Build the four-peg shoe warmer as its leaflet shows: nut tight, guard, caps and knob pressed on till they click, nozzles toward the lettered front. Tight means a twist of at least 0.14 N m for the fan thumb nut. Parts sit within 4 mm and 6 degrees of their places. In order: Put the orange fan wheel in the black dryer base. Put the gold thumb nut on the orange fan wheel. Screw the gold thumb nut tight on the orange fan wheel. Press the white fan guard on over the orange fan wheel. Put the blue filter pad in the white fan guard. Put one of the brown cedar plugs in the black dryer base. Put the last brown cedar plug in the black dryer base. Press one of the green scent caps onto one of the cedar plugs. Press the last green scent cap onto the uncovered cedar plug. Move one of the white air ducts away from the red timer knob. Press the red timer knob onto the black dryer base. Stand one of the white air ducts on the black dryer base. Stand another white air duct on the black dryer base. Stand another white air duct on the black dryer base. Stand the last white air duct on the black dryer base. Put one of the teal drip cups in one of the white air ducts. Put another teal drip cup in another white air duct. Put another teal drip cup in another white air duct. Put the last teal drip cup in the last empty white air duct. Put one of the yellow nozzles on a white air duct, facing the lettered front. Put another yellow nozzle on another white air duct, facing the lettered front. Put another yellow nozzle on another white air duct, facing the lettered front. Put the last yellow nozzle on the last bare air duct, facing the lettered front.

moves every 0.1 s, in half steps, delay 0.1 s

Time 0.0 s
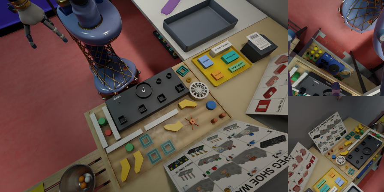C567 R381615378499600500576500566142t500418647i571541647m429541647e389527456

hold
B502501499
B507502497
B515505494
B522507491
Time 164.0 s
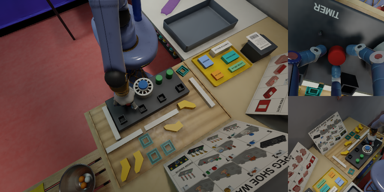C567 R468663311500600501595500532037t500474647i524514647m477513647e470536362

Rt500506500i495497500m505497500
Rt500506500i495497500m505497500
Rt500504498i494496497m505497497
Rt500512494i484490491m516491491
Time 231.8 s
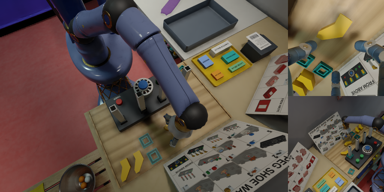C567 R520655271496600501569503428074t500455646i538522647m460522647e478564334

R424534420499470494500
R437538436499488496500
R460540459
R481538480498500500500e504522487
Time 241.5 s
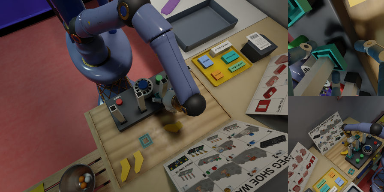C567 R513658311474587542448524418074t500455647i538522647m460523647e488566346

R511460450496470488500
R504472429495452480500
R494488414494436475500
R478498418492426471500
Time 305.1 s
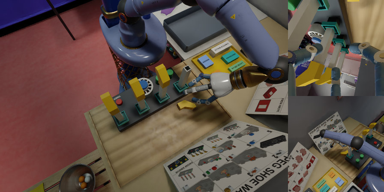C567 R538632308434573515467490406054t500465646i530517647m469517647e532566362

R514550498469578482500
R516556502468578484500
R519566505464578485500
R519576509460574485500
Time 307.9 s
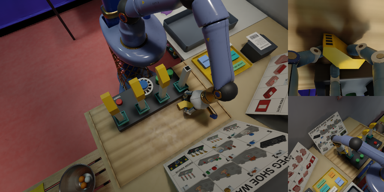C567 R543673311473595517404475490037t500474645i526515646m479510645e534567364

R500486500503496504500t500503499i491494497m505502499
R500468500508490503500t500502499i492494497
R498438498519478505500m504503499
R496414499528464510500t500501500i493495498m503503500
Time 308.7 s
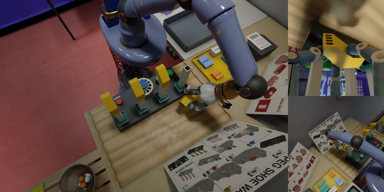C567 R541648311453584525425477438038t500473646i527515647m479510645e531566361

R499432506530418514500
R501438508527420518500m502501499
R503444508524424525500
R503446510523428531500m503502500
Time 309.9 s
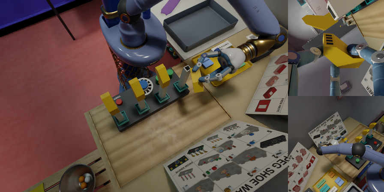C567 R541610315411525463545551427038t500473646i526515647m478510645e537558381

R488444544547456548500
R480454559546458540500
R475480568539464531500
R477508564531470522500
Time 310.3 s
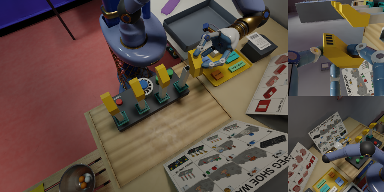C567 R537599327423514438539587470038t500473646i526515647m478510645e525543394

R486524542522480513500
R495528519513488506500
R499518504506496503500
hold
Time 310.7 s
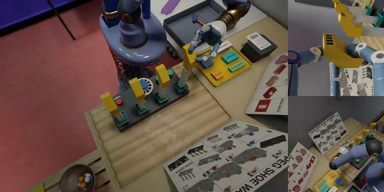C567 R536604332429516431535592484038t500473646i526515647m478510645e522540397

R498500500
hold
R500502500t500502499i492495497m504501498
R500506500502500498500t500503499i491495497m505500498
R500508500504500497500t500505499i489494497m507499498
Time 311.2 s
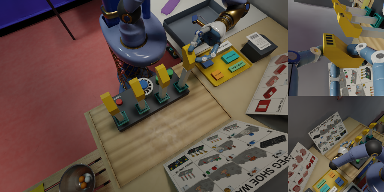C567 R536604332429516432535592485038t500474645i526515646m479510645e522540397

R500510500504502497500
R502510500504502497500
R502510498i489493496
R500510500t500501499i492495497m504502499
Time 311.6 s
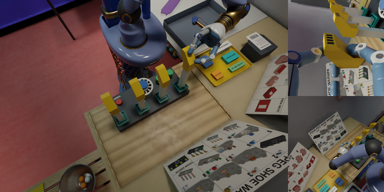C567 R536606333428519433537592487036t500475645i526515647m479510645e522540396

R498512500
R500512500t500501500i491495497m504502500
R500510500i490494496m505501499
R500510500t500503499i489494496m506501498
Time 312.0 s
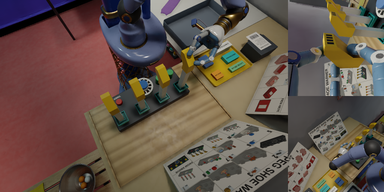C567 R536609332428519433537592487037t500475645i527515647m479510645e524541396

R500512500t500502499i491495497m504502499
R500512500
R500510500
R498510500i490494497m505501499
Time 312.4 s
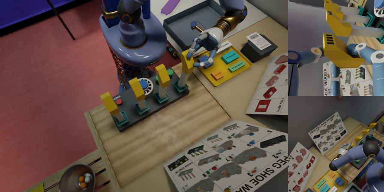C567 R536611332428519433537592487036t500475645i526515647m479510645e525542396

R498512500t500503499i489494496m507501498
R500512500i488493496
R500510500t500501500i490495497m505502500
R500510500t500502500m505503500
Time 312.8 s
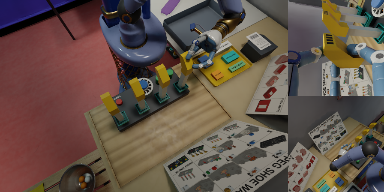C567 R536614333428519433537592487036t500475645i526514647m479510645e526543395

R500500500t500504499i489496497m506504499
Rt500506498
hold
R500500498i489496496m507504498
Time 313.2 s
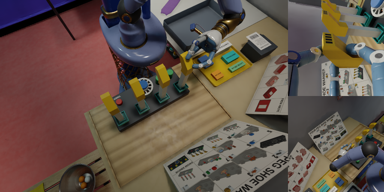C567 R536614333428519433537592487036t500474646i526513647m479509645e526543395

hold
hold
R500500500
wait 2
Ri488495496m507503499
hold
Rt500502499i494498498m504502499
Rt500501500i500500501m500500499
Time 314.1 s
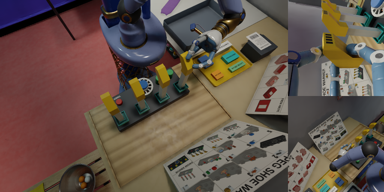C567 R536614333428519433537592487036t500474646i526514647m479509645e526543395

Rt500499500i501500500m499501500
Rt500498500i501501500m498502500
Rt500498499i501501499m498502500
Rt500497500i502502500m498502500
Rt500491500i506505499m490508501
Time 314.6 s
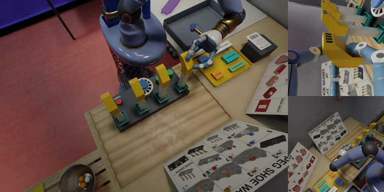C567 R536614333428519433537592487041t500472646i529514647m477510645e526543395

Rt500491501i505504500
Ri503503500
Rm497503501
Rm499502501
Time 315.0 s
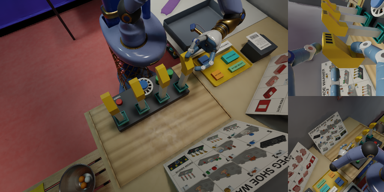C567 R536614333428519433537592487059t500462646i533519647m468517646e526543395

hold
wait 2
R505498503
R512496511
R523490519500498500500
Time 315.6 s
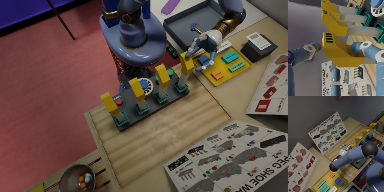C567 R537614334428519433537592487060t500462646i533519647m467519647e527544396

R536486529498496500500
R537480533
R527476533500500500500
R513466524502502500500
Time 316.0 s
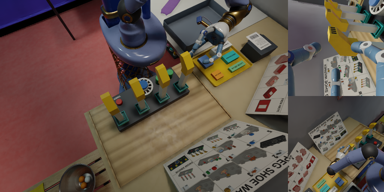C567 R544609340430519432537592487060t500462646i533519647m467519647e527544399

R506454511502502500500
R506454503
R509466505500502500500
R507482505
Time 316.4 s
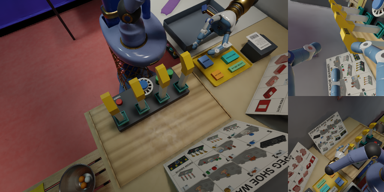C567 R546601342429520432538592488060t500462646i533519647m467519647e525542399

R502492502
hold
hold
hold
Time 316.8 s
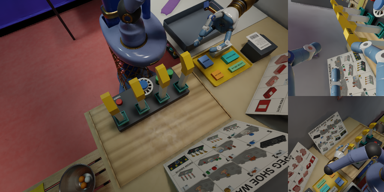C567 R546600343429520433538592487060t500462646i533519647m467519647e524541400

hold
R500500500
hold
hold
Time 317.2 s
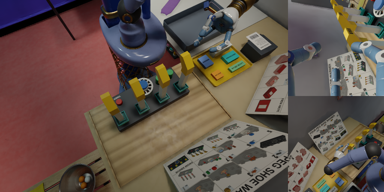C567 R546600343429520433537592487060t500462646i533519647m467519647e524541400

hold
hold
hold
hold
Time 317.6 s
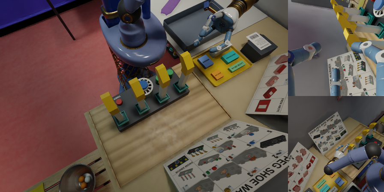C567 R546600343429520433537592487060t500462646i533519647m467519647e524541400

done
